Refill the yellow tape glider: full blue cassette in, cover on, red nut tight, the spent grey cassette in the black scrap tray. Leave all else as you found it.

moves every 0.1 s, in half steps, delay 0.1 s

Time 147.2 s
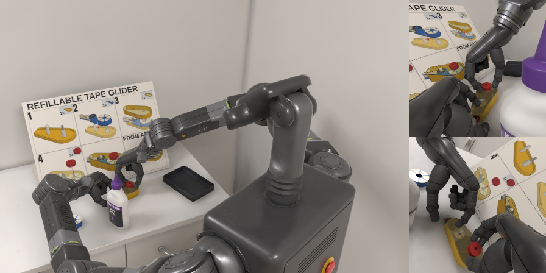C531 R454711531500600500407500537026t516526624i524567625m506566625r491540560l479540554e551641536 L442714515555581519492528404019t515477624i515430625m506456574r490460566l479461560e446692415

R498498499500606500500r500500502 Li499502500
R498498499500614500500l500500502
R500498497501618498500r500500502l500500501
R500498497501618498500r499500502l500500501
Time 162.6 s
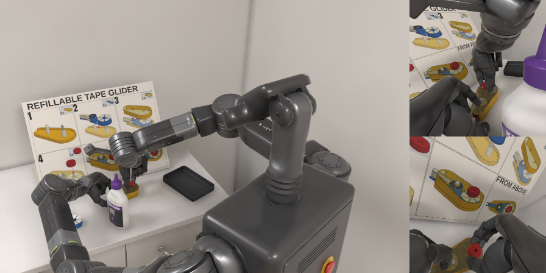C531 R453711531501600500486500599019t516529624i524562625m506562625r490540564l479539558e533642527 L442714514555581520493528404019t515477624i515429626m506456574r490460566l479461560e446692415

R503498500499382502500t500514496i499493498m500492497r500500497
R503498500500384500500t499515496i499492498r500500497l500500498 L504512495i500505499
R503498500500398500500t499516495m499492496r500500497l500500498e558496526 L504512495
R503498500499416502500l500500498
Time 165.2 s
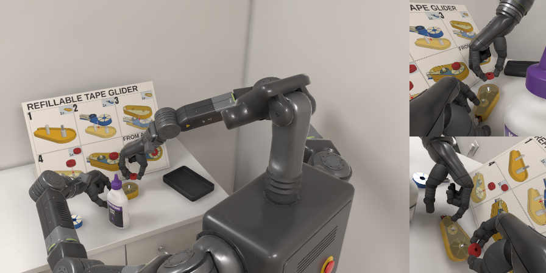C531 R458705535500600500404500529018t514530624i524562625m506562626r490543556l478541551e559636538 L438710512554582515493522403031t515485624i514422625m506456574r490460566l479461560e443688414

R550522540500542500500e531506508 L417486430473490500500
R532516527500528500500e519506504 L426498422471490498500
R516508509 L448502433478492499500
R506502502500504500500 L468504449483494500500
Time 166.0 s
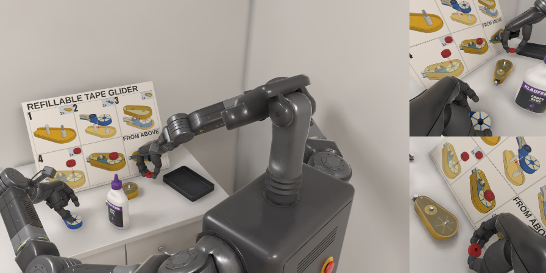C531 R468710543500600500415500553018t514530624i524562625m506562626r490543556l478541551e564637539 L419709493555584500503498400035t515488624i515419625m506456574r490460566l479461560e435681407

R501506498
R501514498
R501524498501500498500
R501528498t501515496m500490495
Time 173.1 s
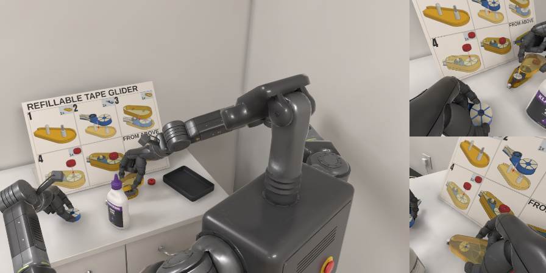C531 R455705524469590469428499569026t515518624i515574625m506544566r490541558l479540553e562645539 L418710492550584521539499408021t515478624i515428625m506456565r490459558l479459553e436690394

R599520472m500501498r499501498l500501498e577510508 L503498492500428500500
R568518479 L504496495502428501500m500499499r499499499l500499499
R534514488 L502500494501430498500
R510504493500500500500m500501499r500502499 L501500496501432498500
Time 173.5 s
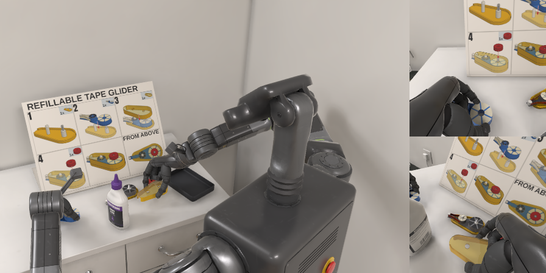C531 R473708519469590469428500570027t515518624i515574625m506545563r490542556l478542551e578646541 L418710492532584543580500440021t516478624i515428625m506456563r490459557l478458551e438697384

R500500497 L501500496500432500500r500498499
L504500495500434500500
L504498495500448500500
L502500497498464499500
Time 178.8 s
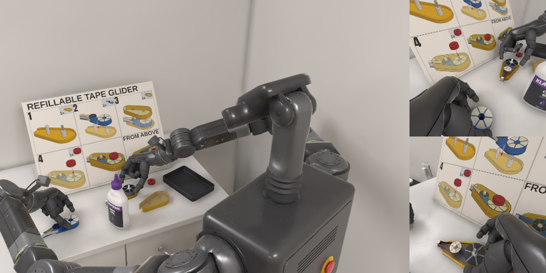C531 R453715531459581458428500569032t515514624i515579625m506543574r490540566l478539560e565653540 L416716493557582505510500400032t515486624i515421625m506456574r490460566l479461560e436683405

R501504498t500504500i500495500 Lt500496500i500505500
Rt500504500i500495500 Lt500496500i500505500
Ri500495500 Li500505500
Rt500504500i500495500 Lt500496500i500505500
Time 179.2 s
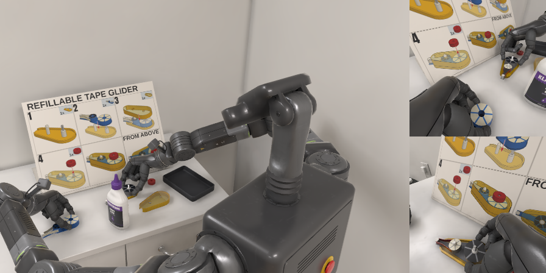C531 R453716531459581458428500569025t515518624i515573625m506543574r490540566l478539560e565653540 L416717493557582505510500400025t515481624i515427625m506456574r490460566l479461560e436684405

Rt500501500i500499500 Lt500501500i500501500
Rt501508499i501493499m500500499r500500499l501500499 Lt500493499i501507499m500500499r500500499l500500499
Rt501515497i502486497m500500497r500500497l501500497 Lt501486497i502514497m500500497r500500497l500500497
Rt501519495i502481495 Lt501480496i502519495l501500497
R501496498t501518496m500500497r500500497 L501496498m500500497r500500497
R501486498t501519496i502480495m500500497r500500497l500500498 L501486498t501480496i502519495m500500497r500500497l501499497
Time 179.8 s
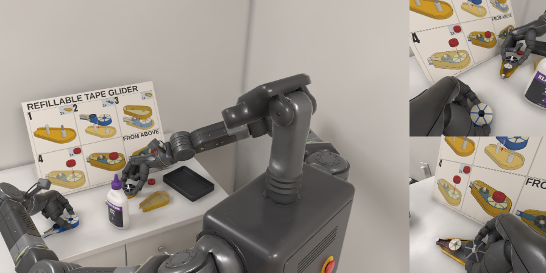C531 R453716531459581458428500569022t515521624i516572625m506543571r490540564l479540558e565653540 L416717493557582505510500400022t515480624i515429625m507456572r490460564l479461557e436684405

R502474497m500500497l501500498 L501474498m500500497
R502460497m500500497r500500497l501500498 L501460498m500500497r500500497
R501454498m500500497r500500497l500501498 L502454497m500500497r500500497l500500498
R501456498e502472501 L502456497
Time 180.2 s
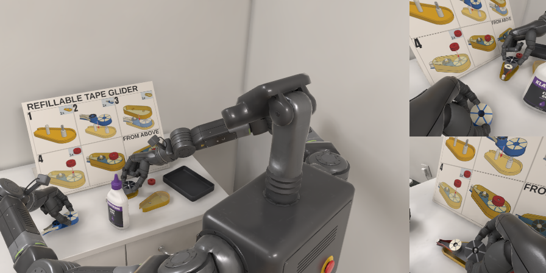C531 R453710531459581458428500569022t515521624i515571625m506543567r490540560l479540555e566650540 L416711493557582505510500400022t515479624i515429625m507456568r490460560l479460554e435682405

R501468498m500500497r500501497l500500498e500474500 L501468498m500500497r500499497l500500498
R501482498l500501498e500488500 L501482498
Re496494499 L501490498m500500497l500499499
Rm500501498r499501499l500501498
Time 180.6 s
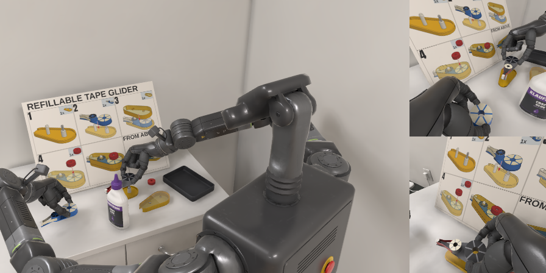C531 R453705531459581458428500569022t515520624i515571625m506543564r491541557l479541552e567646540 L416706493557582505510500400022t515479624i515429625m507456565r491459557l479460552e434680405

Lm500499498r499499499l500499499
R504498498500502500500
R514496498500510500500m500501500r500502499
R528496499500522500500 Lr500498499l500499500
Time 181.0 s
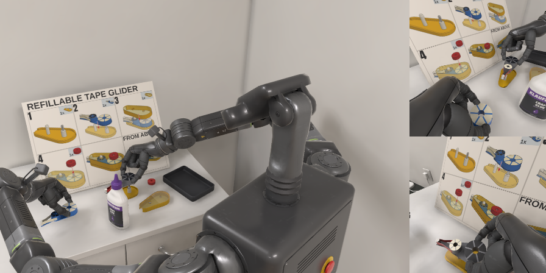C531 R453705531459581458428500570022t515520624i515571625m506544563r490541557l478541551e567646540 L416706493557582505510500400022t515479624i515429625m507455563r490459556l479459551e434680405

R551496498498540499500 L504498501
R567494500498556499500 L506496505
R573492500500562500500 L515494516502498501500
R573494500502564501500 L524492531
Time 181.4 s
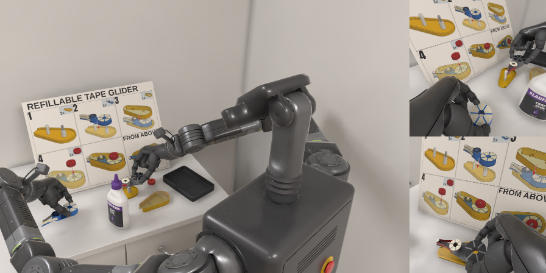C531 R464704532448581473454501589023t515521624i515571625m506545563r490543556l478541551e577651541 L417706494557582506510500400022t515479624i515429625m507455563r490457556l478458551e434680405

R574496501500566500500 L540494547502498501500
R576498502500568500500 L550492560
R578502499498570499500e483508500 L553492562502498501500
R577504498498570499500e471508498 L554494561502498501500
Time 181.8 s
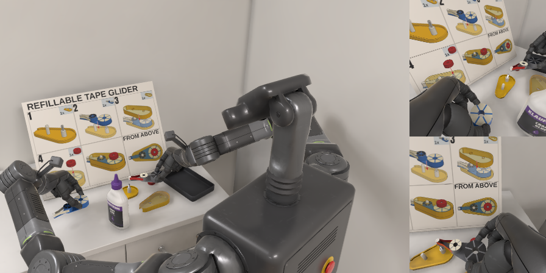C531 R479703534441581500500500600023t515520624i515571625m506545563r490543556l478541551e577654541 L425704505557582507511501401022t515479624i515429625m507455563r490457556l478458551e438680413

R574504498500568497500e462508497 L557498558503496502500
R570506497500564497500e460494497 L560500557
R568508499500564497500e457476498 L559502554502498501500
R566508499500562497500e460470497 L558502553502498501500
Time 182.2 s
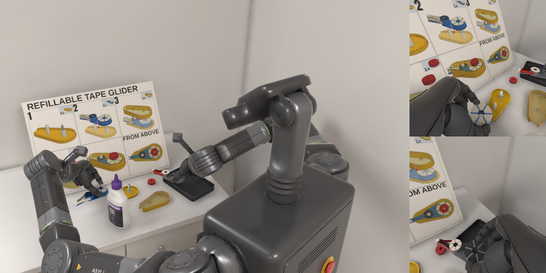C531 R495705535447580527547501588023t515520624i515571625m506545563r490543556l478541551e571653541 L437705517556583509513502401022t515479624i515429625m507455563r490457556l478458551e443681420

R553508500500550497500e465470496 L560504550
R536504499500534497500e475476496 L560506547502498501500
R518502499500518497500e482484497 L545506534502498501500
Re491492498 L527502520
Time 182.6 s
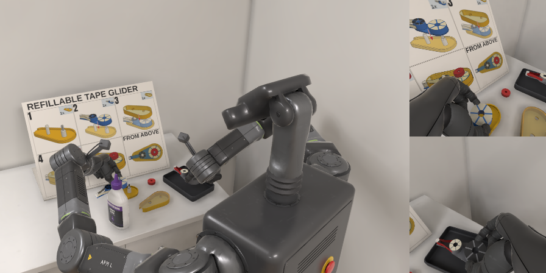C531 R504706536457581541570501571023t515520624i515571625m506545563r490543556l478541551e566649540 L448706527555583510513503401022t515479624i515429625m507455563r490457556l478458551e447681426

L512500507e502496504
hold
hold
hold
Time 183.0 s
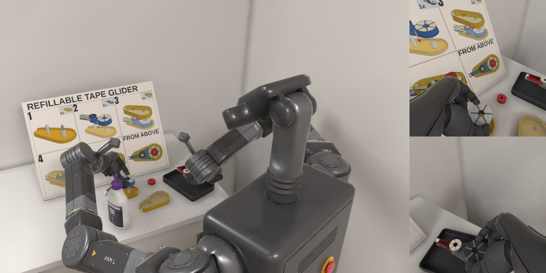C531 R505706536459581542573501569023t515520624i515571625m506545563r490543556l478541551e565648540 L451706530555583511514503401022t515479624i515429625m507455563r490457556l478458551e448681427

hold
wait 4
L500500497
L503504500
L503506502
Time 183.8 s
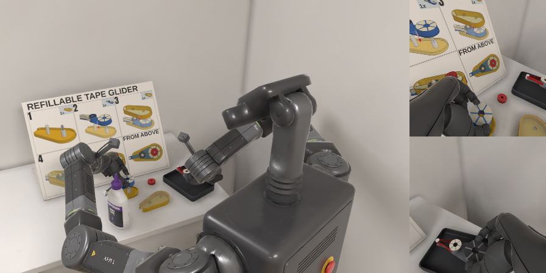C531 R505706536459581542572501569023t515520624i515571625m506545563r490543556l478541551e565648540 L451707530555583511514503401022t515479624i515429625m507455563r490457556l478458551e448681427

L503508500
L501508498
L500510497
L500510497
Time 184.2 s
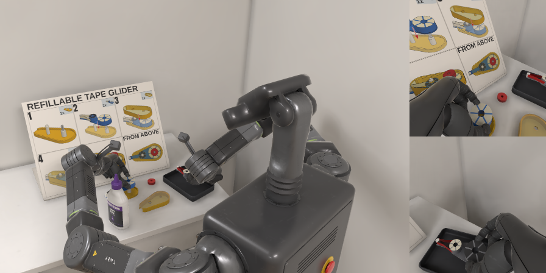C531 R505706536459581542572501569023t515520624i515571625m506545563r490543556l478541551e565648540 L451709531555583511514503401022t515479624i515429625m507455563r490457556l478458551e449682428

L502510497
L502508497
L500510497
Rt502520495i502482495 L500510497t500481495
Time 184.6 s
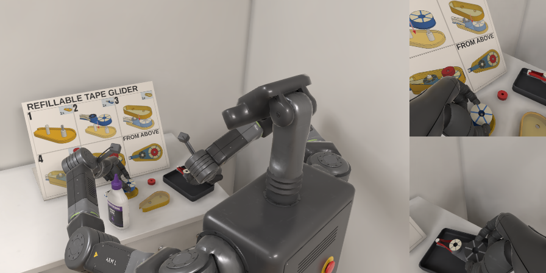C531 R505706536459581542572501569023t515520624i515571625m506545563r490543556l478541551e565648540 L452711531555583511514503401022t516479624i515429625m507455563r490457556l478458551e450683428

L500512497
L500496497
hold
hold
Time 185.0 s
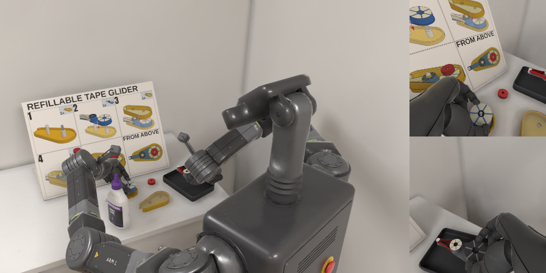C531 R505706537459581542572501569023t515521624i514571625m506545563r490543556l478541551e565648540 L451711531555583511514503401022t515479624i515429625m507455563r490457556l478458551e450682428

hold
hold
hold
L501500496
L501504496
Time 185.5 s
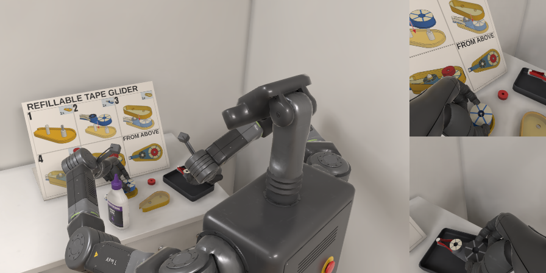C531 R505706536459581542572501569023t515521624i514571625m506545563r490543556l478541551e565648540 L452712531555583511514503401022t515479624i515429625m507455563r490457556l478458551e450683428

L500508497
L501510498
L501510498
L500510497
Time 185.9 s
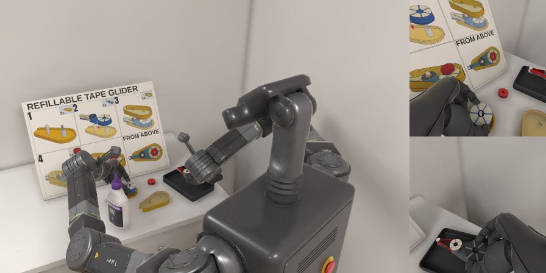C531 R505706536459581542572501569023t515521624i514571625m506545563r490543556l478541551e565648540 L452714531555583511514503401022t515479624i515429625m507455563r490457556l478458551e450683428

L500508497
L502506497
hold
L500500497
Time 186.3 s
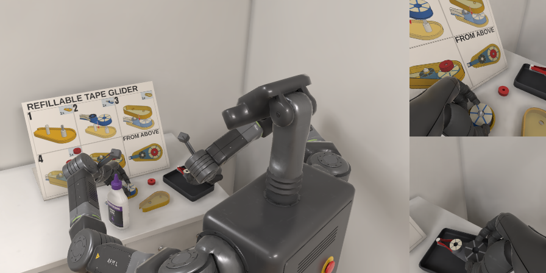C531 R505706536459581542572501569023t515521624i514571625m506545563r490543556l478541551e565648540 L452716531555583511514503401022t515479624i515429625m507455563r490457556l478458551e451684428

hold
L500498497
R500502497 Lt500489498i502511498
R501512498e496498499 Lt500499500i500501500
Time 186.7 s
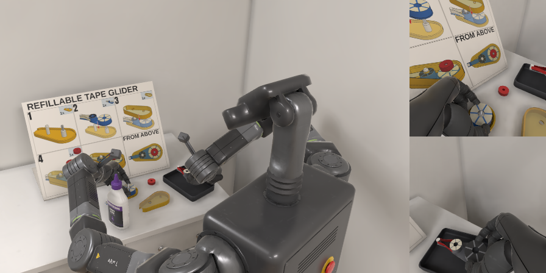C531 R505707536459581542572501569023t515521624i514571625m506545563r490543556l478541551e565648540 L452716531555583511514503401022t515479624i515429625m507455563r490457556l478458551e451684428

R501524498502498501500e491494498 Lt500501500i500499500
R501532498t500519496e485492496 Lt500502500i500499500
R501532498e487494498 Lt500502500i500499500
R501524498e485492496 L501494496t499503500i500498500
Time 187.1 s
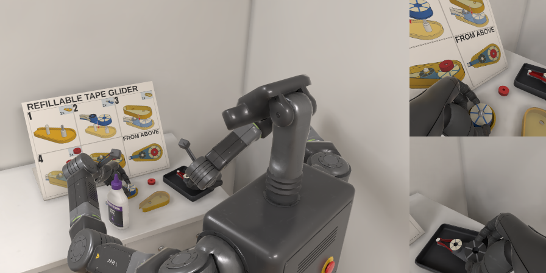C531 R505713537458581542572501570023t515521624i514571625m506545563r490543556l478541551e563647540 L451716531555583511514503401025t515481624i515427625m507455563r490457556l478458551e451684428

R501514498 L501486496t499509500i500492500m500501504r500501502l500501501
L500470497502500501500t499509500m500502507r500502506l501502505
R502500497t501511498i502490498 L496456495t500505500m500501509r500501504l500501503
R501498496500498500500t500501500i500499500 L488452486504504501500r500503504l501502505
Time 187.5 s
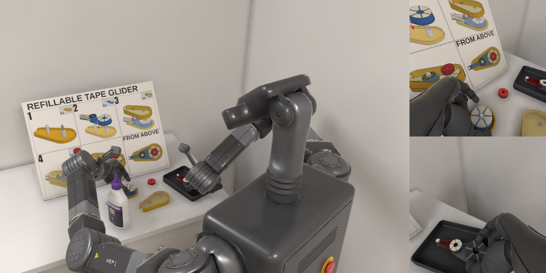C531 R505715537458581542572501570023t514520624i514571625m506545563r490543556l478541551e562646539 L451711531554583511514504401036t514489624i515419625m507457569r490459560l478460555e450683427

Rt500499500i500501500 L478458476506508502500t501499500m500499505r500502504l500501504
R500496497t500498500i499501500 L465470466510510503500
R500486497t500498500i500502500 L460480460513512502500
R500464497t500498500i500502500 L457486458513512502500r500500502l501500501
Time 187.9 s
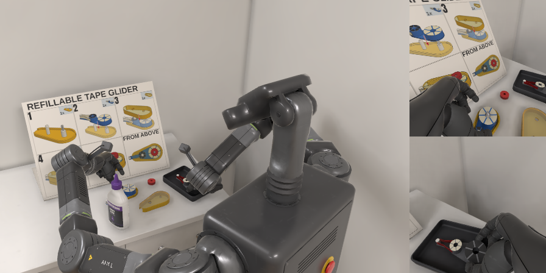C531 R505715537458581542571501570026t514518624i514573625m506545563r490543556l478541551e562646540 L446705526554583513509509401035t515488624i515419625m507456574r490461564l478461558e447682425

R498450496501494498500t500496500i500505500m500500501r500500501l500500501 L461486458513514502500
R492446494500484497500t501491500i501510500m500499505r500498504l500499503 L461490456513514502500r500499501
R483456490498474496500i501510500m500500506r500499503 L464494455512512501500r500499501l500500501
R474472485497462498500m500500506r500498506l501498506 L465496454513512500500
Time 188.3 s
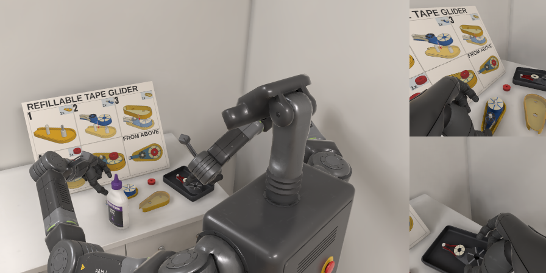C531 R504706536456581538566500575035t514512624i515581625m506544566r490542558l478541553e565641540 L437703518553583515499519402035t515488624i515419625m507456574r490460565l479461559e443683419

R466486482498452496500m500500506r500499505l500499504 L470498460512510501500
R462494481498444496500m500499505r500500504l500500503 L480500470507508500500
R462496481498442493500m500499504r500500502l500500502 L489498482504504501500
R463498482499442494500r500500502e528484499 L494498491
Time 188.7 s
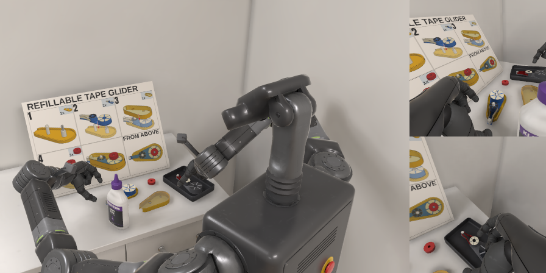C531 R496703532448583519536500593041t515508624i515585625m506544573r490541564l478540557e570637540 L432703511554582518493526404035t515488624i515419625m507456574r490460566l479461560e441684414

R464500481499444494500
R460502480499442494500r500500502l501500501
R460502480499442494500
R460504480501444496500
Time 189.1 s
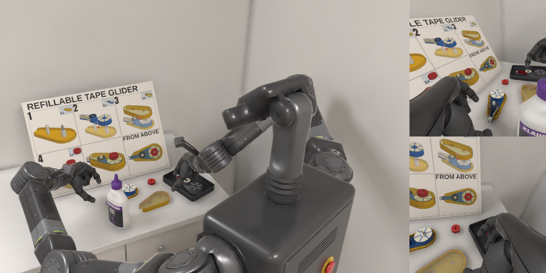C531 R488704527449586497494500600041t515508624i515585625m506544574r490541566l479539559e575635540 L431703510554582518492526404035t515488624i515419625m507456574r490460566l479461560e440684414

R462506481501446496500
R462510481502446494500
R460510480504446495500e499506502
R460510480504446495500e492510501
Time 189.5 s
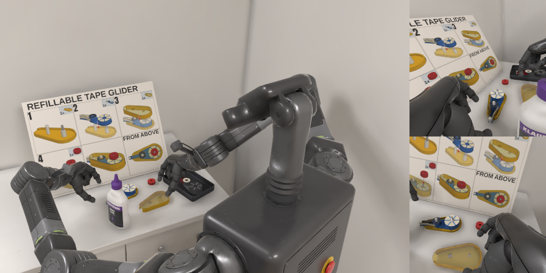C531 R480706523458588480456500590041t515508624i515585625m506544574r490541566l479539559e578634540 L431703510554582518492526404035t515488624i515419625m507456574r490460566l479461560e440684414

R465510484502452497500e487508500
R474506488501466498500e487508500
R486504492501482498500e492510501
R495498494500492500500
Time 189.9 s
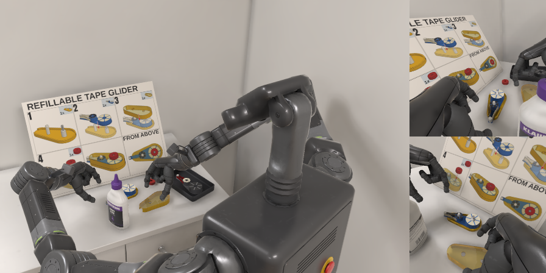C531 R474709520468590470432500573041t515508624i515585625m506544574r490541566l479539559e576636540 L431703510554582518492526404035t515488624i515419625m507456574r490460566l479461560e440685414

L502498497
hold
hold
R500510497
R501522496
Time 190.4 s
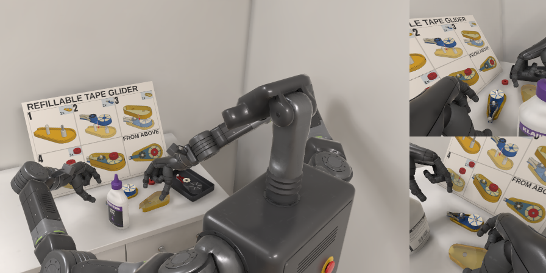C531 R473709519468590469430500572041t515508624i515585625m506544574r490541566l479539559e575636540 L431703510554582518492526404035t515488624i515419625m507456574r490460566l479461560e440684414

R501532496
R501534496t500503500i500496500
R500528497t500505500i500494500
R500516497
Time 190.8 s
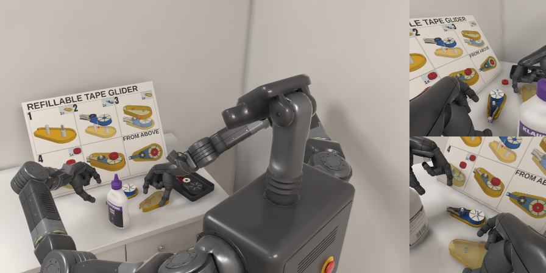C531 R473715519469590469430500572041t515509624i515585625m506544574r490541566l479539559e574641541 L431703510554582518492526404035t515488624i515419625m507456574r490460566l479461560e440684414

Rt500504500i500495500
Rt500503500i500495500
Rt500503500i500495500
Rt500504500i500495500
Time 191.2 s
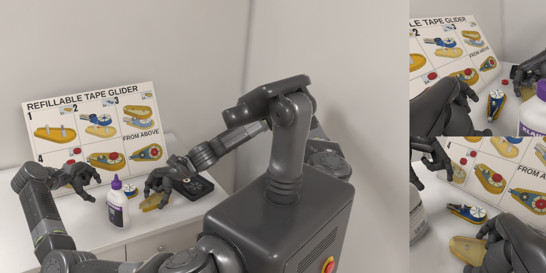C531 R473717519468590469430500572032t515513624i515578625m506544574r490541566l479539559e574642541 L431703510554582518492526404035t515488624i515419625m507456574r490460566l479461560e440684414

Rt500504500i500495500
Rt500505500i500499500
Rt500506499i500495499r500500499
Rt500512498i501489498m500500497r500500497l500500498
Rt501517497i502482496
R501488498m500500497r500500497l501500497
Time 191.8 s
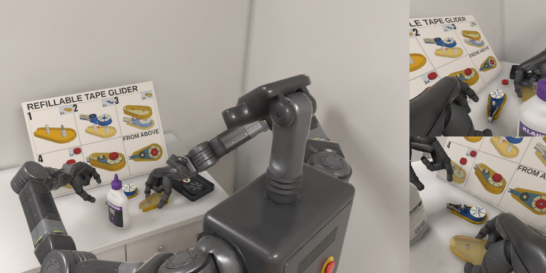C531 R473717519468590469430500572027t515517624i515573625m506544572r490541564l479539558e574642541 L431703510554582518492526404035t515488624i515419625m507456574r490460566l479461560e440684414

R500476497t501517497i502482496m500500497r500500497
R496460499t501518497m500500497l501500498
R489452502m500500497r500500497l500500498
R462452511500496500500m500500497r500500497l500500498e467456490
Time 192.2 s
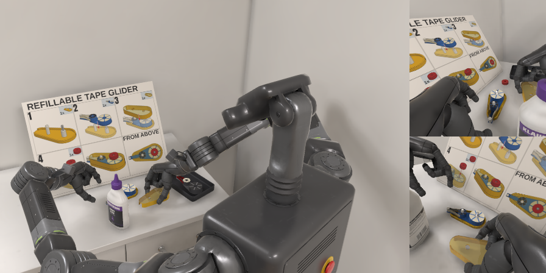C531 R473712519468590469430500572027t515517624i515573625m506544569r490541561l479539555e574640541 L431703510554582518492526404035t515488624i515419625m507456574r490460566l479461560e440684414

R433460520500494500500
R411478528500492500500m500500497r500501497l500501498
R406496529500492500500
R422504524500494500500m500500497l500501498
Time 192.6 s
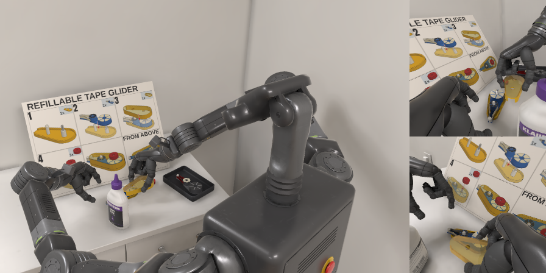C531 R458706524470590468427500568027t515517624i515573625m506544566r491541558l479540553e564632538 L431703510554582518492526404035t515488624i515419625m507456574r490460566l479461560e440684414

R446504515502496501500m500501498r499501498
R474502508
hold
Rr500501499l500501499
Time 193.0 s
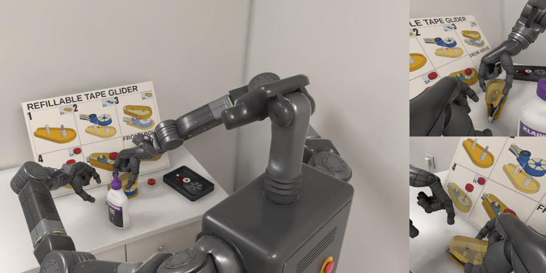C531 R448707527471590467425500566027t515517624i515573625m506545563r490542556l479541551e553632535 L431703510554582518492526404035t515488624i515419625m507456574r490460566l479461560e440685414

hold
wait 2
R501500498
R500504497501500498500
R498508496501500496500
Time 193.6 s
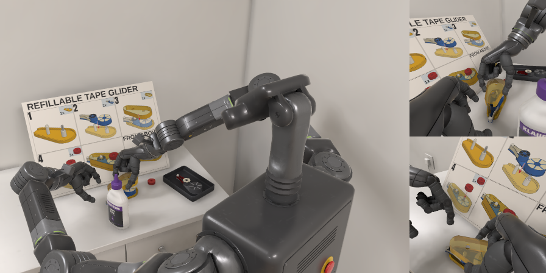C531 R448707527471590467425500566027t515517624i515573625m506545563r490543556l478542551e553633535 L431703510554582518492526404035t515488624i515419625m507456574r490460566l479461560e440685414

R499510494501500496500
R502510497
R503510500
R503510500
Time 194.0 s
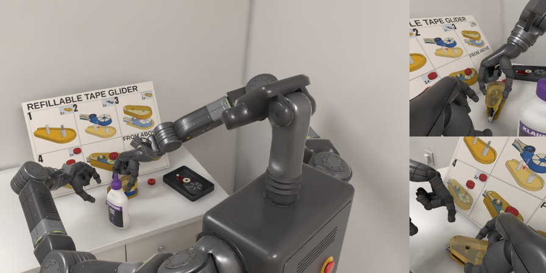C531 R448710527473591468425501566027t515517624i515573625m506545563r490543556l478542551e551633535 L431703510554582518492526404035t515488624i515419625m507456574r490460566l479461560e440685414

R501510498
R501510498
R500510497
R501510498
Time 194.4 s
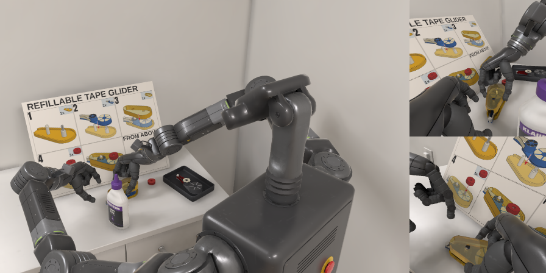C531 R448712527473591468425501566027t515517624i515573625m506545563r490543556l478542551e551635535 L431703510554582518492526404035t515488624i515419625m507456574r490460566l479461560e440685414

R501508498
R501508498
R502510497
R502508497
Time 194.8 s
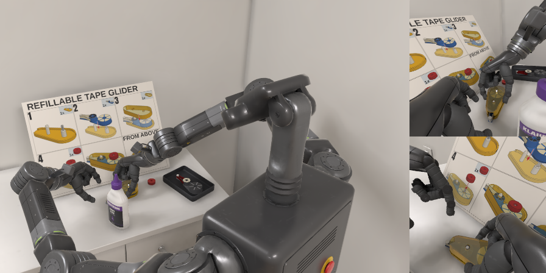C531 R448715527473591468425501566027t515517624i515573625m506545563r490543556l478542551e550637535 L431703510554582518492526404035t515488624i515419625m507456574r490460566l479461560e440685414

hold
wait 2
R501500498t500509499i501491499
Rt500501500i500500501e492496497
Rt500499500i500501500
